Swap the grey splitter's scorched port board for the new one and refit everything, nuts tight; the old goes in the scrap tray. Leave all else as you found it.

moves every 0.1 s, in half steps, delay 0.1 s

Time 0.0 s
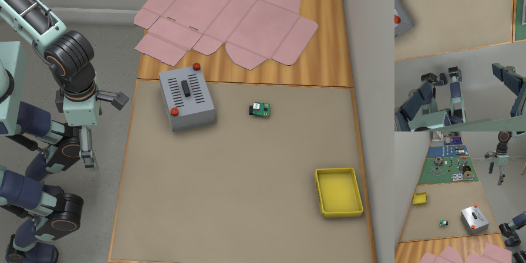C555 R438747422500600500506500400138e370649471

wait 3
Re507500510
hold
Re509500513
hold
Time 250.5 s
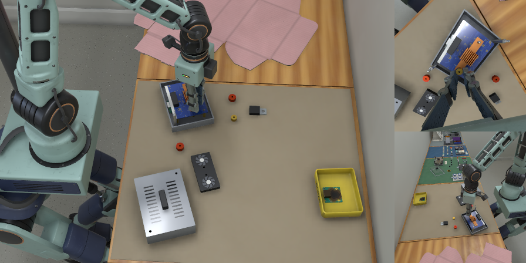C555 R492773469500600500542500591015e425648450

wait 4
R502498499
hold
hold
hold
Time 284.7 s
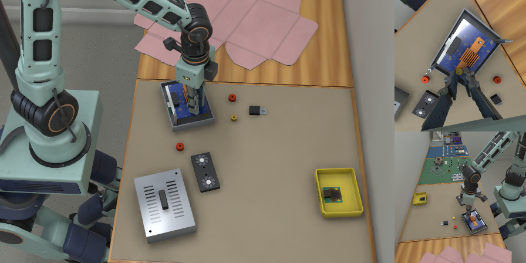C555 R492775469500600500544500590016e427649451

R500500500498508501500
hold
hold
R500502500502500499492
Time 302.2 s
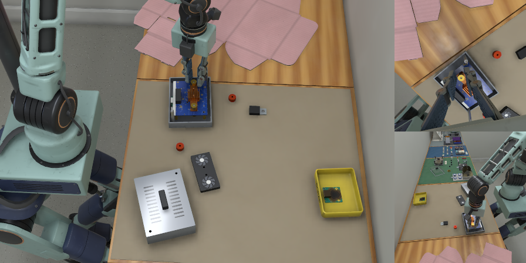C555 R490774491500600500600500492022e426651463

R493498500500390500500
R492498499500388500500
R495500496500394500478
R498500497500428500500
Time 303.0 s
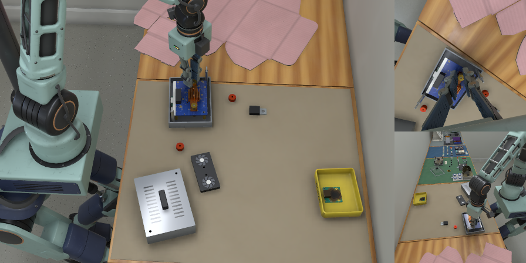C555 R489774491500600500584500554014e427651460

R507500502500612500500
R507500500500612500500
R507500500500612500500e494504522
R508500497500610500500
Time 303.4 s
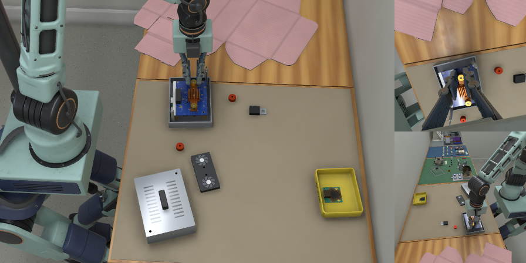C555 R491774491500600500599500483014e426652464

R505500496500604500500
R503500498500572500500
R502500499500538500500
R500500500500514500500
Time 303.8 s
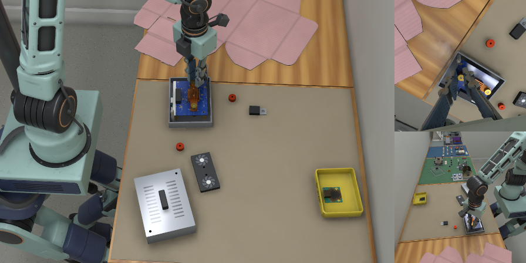C555 R492774491500600500569500428014e425652467

R500500500
R500500500500500500500
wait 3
R497500502500454500510
R495500504500406500507e503498488
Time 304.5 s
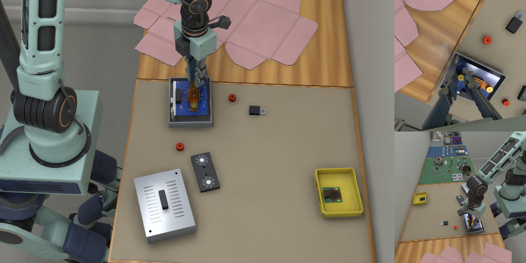C555 R492774491500600500570500428014e425652466

R494500502500390500500
R492500503500388500500
R493500500500390500500
R492500499500388500500
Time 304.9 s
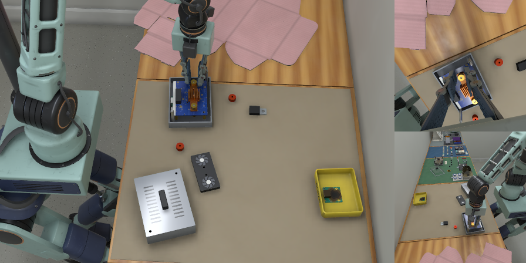C555 R490774491500600500600500502022e426651462

R493498498499388498500
R495500496499396498478
R498500497500428500500e499498496
R499500498
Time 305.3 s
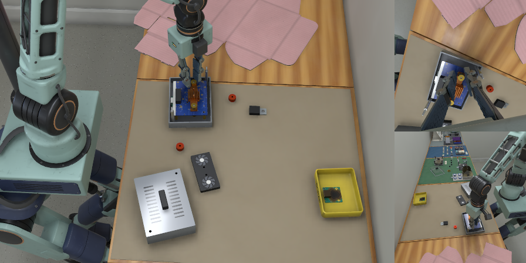C555 R489774491500600500570500572018e427650459

R501500502500532500500
R504500505500584500500
R505500504500608500500
R507500502500612500500
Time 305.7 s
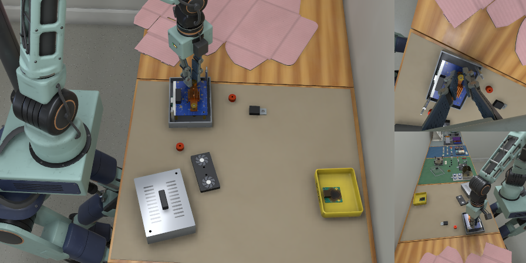C555 R489774491500600500590500545014e426651461

R508500501500612500500e494506522
R507500500502612499500
R506500498502612499500
R506500498500604500500e494504522
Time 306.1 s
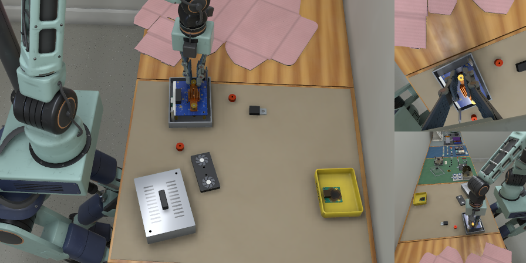C555 R491774491500600500588500453014e425652464

R505500496500572500500
R502500499500528500510
R498500501500468500507
R495500504500416500500
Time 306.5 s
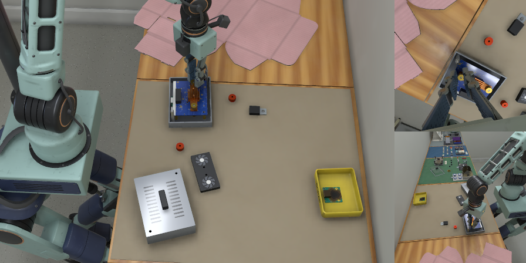C555 R491774491500600500572500430014e425652466

R495500504500392500500
R494500502500388500500
R493500500500388500500e501496484
R492500499500388500500
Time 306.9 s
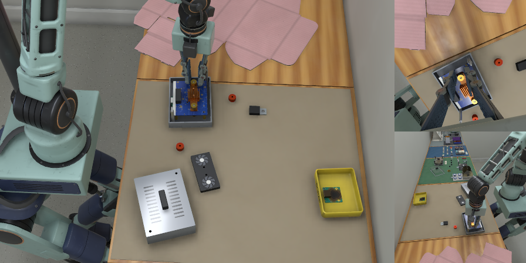C555 R490774491500600500599500512022e426651462

R492500499500388500500
R495500496500396500478
R498500497500426500500
R499500498
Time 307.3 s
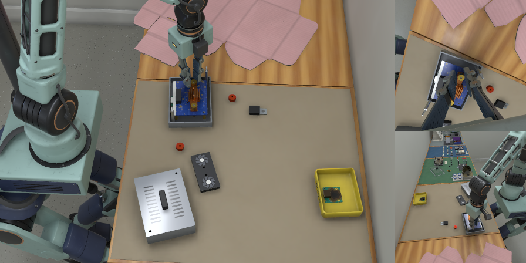C555 R489774491500600500570500572016e427651459

R501500502500534500500
R505500504500586500500e495502516
R507500502500608500500
R507500502500612500500
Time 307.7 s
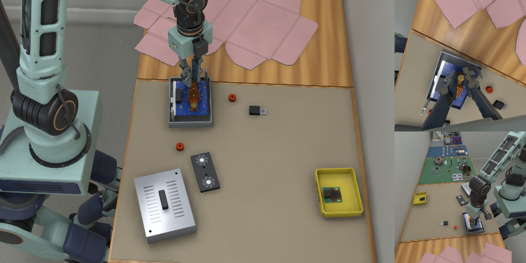C555 R489774491500600500589500545015e426651461

R507500500500612500500
R507500500500612500500e493504520
R508500497500610500500
R506500495500606500500
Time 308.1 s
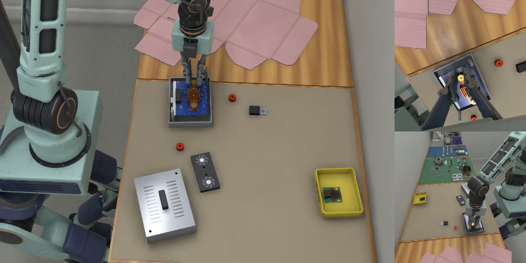C555 R491774491500600500589500454015e426652465

R505500496500574500500
R502500499500528500510
R498500501500468500506
R495500504500416500500e502496489
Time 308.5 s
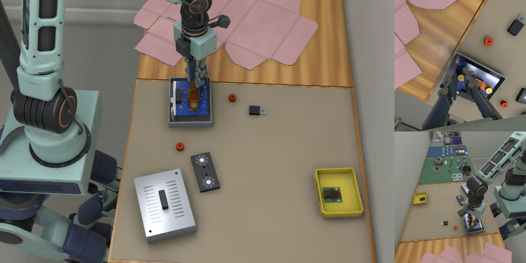C555 R492774491500600500572500430017e426652466

R492500503500392500500
R491500502500388500500
R494500499500388500500
R494500499500388500500
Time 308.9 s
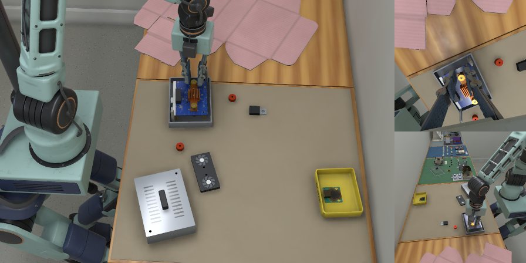C555 R490774491500600500600500502021e427651462

R492498499500388500500
R492498496500396500493e497496490
R496500498500428500500e496498495
hold
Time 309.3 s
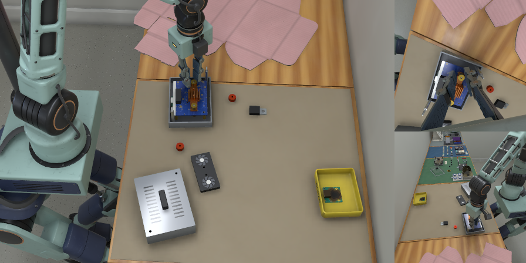C555 R489774491500600500570500572017e427650459

R501502502500532500500
R505502504500584500500
R507502502500606500500
R507502502500612500500
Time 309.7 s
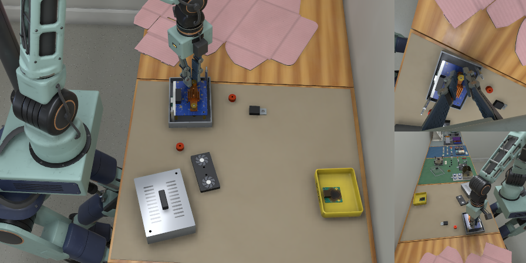C555 R489774491500600500589500545016e427651461

R508502501500614500500e494506522
R509502498500612500500
R508502497502612499500
R506502495502606499500e493504520
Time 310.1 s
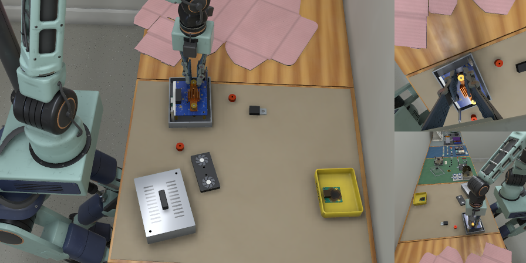C555 R491774491500600500589500454016e426652464

R505502496500574500500
R502502499500530500505
R498502501500466500500
R495500504499414498500
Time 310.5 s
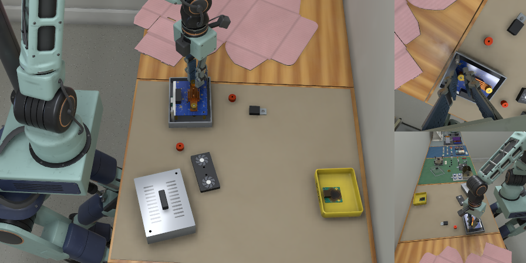C555 R491774491500600500576500435021e425652466

R494498505499392498500
R492500503500388500500
R493500500500388500500
R493500498500388500500e501496487
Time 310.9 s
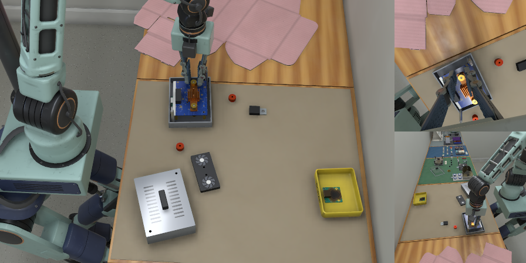C555 R490775491500600500600500502021e427651461

R493500498500390500500
R493500498500396500494
R496498495500428500500
R499500498500470500500
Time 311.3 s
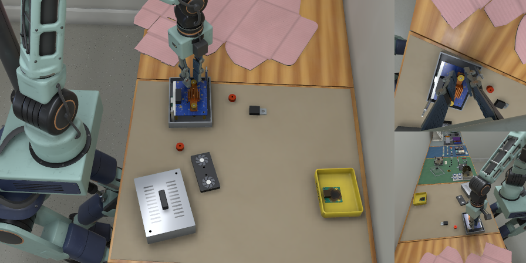C555 R489774491500600500570500572018e427650459

R501500502500532500500
R505500504500584500497
R507500502500608500500
R507500502500612500496e495506524
